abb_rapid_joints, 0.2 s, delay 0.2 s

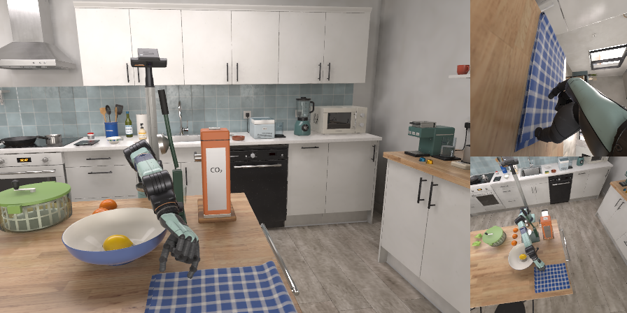R joints -2 65 28 30 -15 41 -61, 872 171 945, 47 -26 -84, 48 87 0, 43, tips 15 7 124, 15 87 125, 6 44 74, -10 40 66, -21 39 59. Camera 1600 231 1396, -97 12 -22, 13 99 -1
MoveAbsJ [-2.5,65.3,28.5,29.6,-15.5,41.2,-61.0], vmax, fine, tool0;
g_MoveTo 43.1;
Set_thumb [14.8,7.0,124.2];
Set_index [15.0,86.7,125.2];
Set_middle [6.0,43.5,74.4];
Set_ring [-9.7,40.2,66.3];
Set_little [-21.3,39.4,59.4];

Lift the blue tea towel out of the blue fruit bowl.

MoveAbsJ [-3.0,64.9,25.9,33.2,-16.8,37.1,-57.4], vmax, fine, tool0;
g_MoveTo 43.4;
Set_thumb [14.7,6.3,124.5];
Set_index [15.0,87.3,125.2];
Set_middle [6.0,43.5,74.5];
Set_ring [-9.7,40.2,66.5];
Set_little [-21.2,39.4,59.5];
